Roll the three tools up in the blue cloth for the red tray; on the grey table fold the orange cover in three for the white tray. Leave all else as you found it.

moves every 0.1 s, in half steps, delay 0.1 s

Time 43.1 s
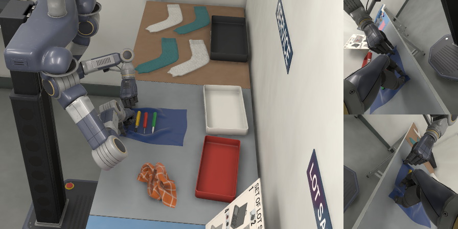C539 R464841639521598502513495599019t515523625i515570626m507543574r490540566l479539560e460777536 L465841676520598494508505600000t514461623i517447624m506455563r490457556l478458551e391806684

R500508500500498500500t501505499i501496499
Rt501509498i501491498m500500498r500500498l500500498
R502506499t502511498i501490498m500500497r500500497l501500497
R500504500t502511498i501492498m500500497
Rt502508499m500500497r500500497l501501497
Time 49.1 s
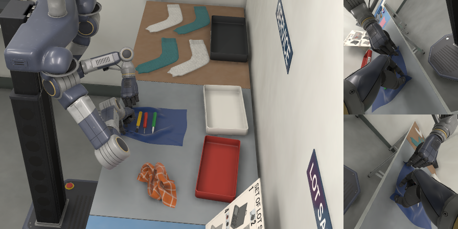C539 R463841641521598500513497599017t514525624i515569626m506544574r490540566l479539559e462778539 L466838674519598498504501600000t514462624i517447625m507455566r490458558l478459553e391806684

R500506503499500498500t501504499i501496499m500500499r500500499
R501506504t502507499i501492498m500500497r500500497l500500498
R502506506t502510498i501491498l501500497
R501504507t501507499i500495499m500500497r500500497
R501504507t501508498i500496499m500500497r499500497l501501497
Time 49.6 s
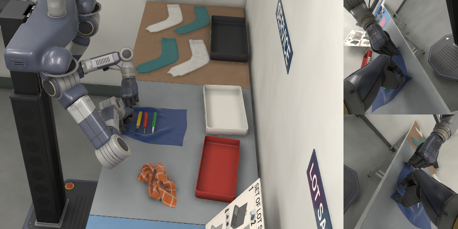C539 R463841642521598499513498599007t514530623i516560624m506544571r491540563l479539557e463779540 L466838674519598498504501600000t514462624i517447625m507455566r490458558l478459553e391806684

R500504506t501503500i500499500m500500497
R500504506t501505499i500497499m500500497r500500497l500500498
R500502506t501505499m500500497r500501497l500500498
R500504506t502506499i500497500m500500497l500500498
R500504506i500498500m500500497r500501497l500501498
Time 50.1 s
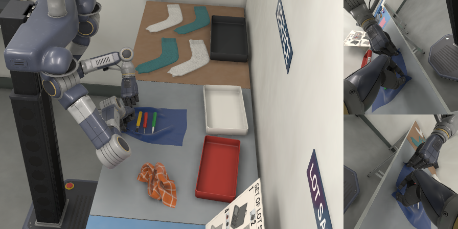C539 R464841643521598499513498599001t514535622i516557623m506544566r490541559l479540553e463780541 L466838674519598498504501600000t514462624i517447625m507455566r490458558l478459553e391806684

R498504504t501504500i500498500m500500497l500501498
R498504504t501505499i500497499m500501498r500501498
R500506503t502505499m500501498l500501499
R500506503t502505499r499501499
Rr499501499
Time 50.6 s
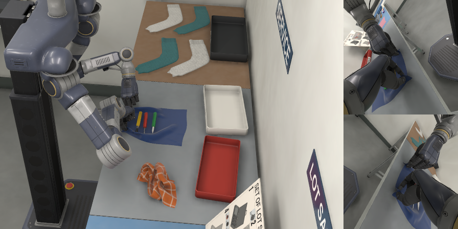C539 R464841644521598499513498599000t514536622i517554623m506545563r490542556l478541551e463781542 L466838674519598498504501600000t514462624i517447625m507455566r490458558l478459553e391806684

Ri500499500
hold
Rt502505499
Ri500498500
hold
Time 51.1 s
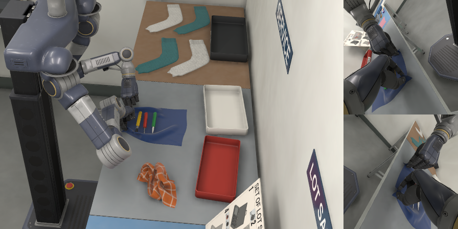C539 R464841644521598499513498599000t514537622i517554623m506545563r490543556l478542551e463781542 L466838674519598498504501600000t514462624i517447625m507455566r490458558l478459553e391806684

hold
Rt502505499i500498499
hold
Ri500498499 Le494498515
Le490496532
Le491494539
